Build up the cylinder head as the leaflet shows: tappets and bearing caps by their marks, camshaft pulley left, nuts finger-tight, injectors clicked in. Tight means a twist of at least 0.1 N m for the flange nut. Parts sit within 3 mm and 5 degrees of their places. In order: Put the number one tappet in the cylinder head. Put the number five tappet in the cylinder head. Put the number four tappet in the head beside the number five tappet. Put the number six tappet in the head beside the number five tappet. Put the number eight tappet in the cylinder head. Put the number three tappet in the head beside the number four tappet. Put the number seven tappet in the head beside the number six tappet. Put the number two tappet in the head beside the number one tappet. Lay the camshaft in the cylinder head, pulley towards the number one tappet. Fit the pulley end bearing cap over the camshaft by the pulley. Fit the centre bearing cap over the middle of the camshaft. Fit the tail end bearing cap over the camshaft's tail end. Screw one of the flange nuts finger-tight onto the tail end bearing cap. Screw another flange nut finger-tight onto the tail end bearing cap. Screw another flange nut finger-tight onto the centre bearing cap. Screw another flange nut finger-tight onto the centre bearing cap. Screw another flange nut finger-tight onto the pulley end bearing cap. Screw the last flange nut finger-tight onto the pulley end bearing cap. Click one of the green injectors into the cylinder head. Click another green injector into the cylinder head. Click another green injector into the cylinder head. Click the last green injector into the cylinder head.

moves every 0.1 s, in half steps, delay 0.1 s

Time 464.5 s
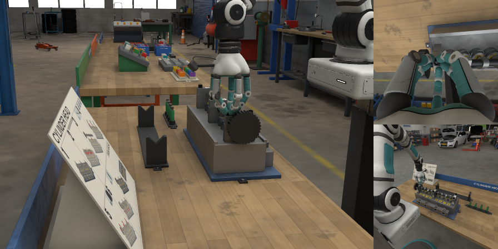C515 R533568543504600493576502565020t500482646i517494646m513512646r495517645l484490646e598440586

Rr497500501
R501492504t500497501i502499500m501503500r497502500l497500500
R502472506t500494501i505498500m503505500r496504500l494499500
R497454516r496504500
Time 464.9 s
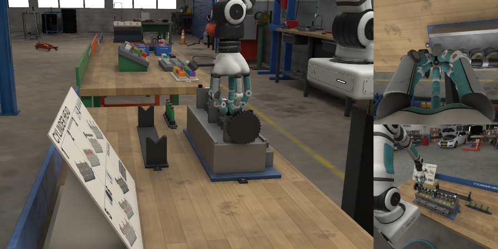C515 R532568543504600493576502565023t500481646i519494647m512515647r489516647l482494647e598440586

R489450545
R478460574
R471482596
R468500605503502501500
